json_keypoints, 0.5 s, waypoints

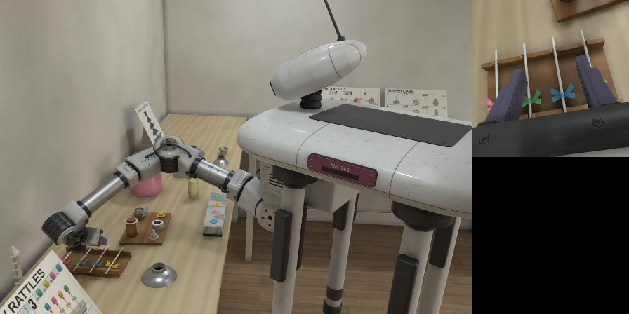R 717 287 103, 43 -64 -64, -83 -55 0, 55. Base. Camera -300 865 793, 59 -73 -35, -77 -63 2
{"arm": {"points": [665.5, 363.4, 180.0, 748.1, 307.6, 103.2, 685.4, 265.8, 103.2]}, "base": [0.0, 0.0, 0.000]}

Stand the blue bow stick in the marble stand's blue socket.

{"arm": {"points": [686.4, 326.4, 115.0, 753.8, 261.5, 37.2, 720.2, 239.2, 37.2]}, "base": [-0.2, 0.0, 0.000]}
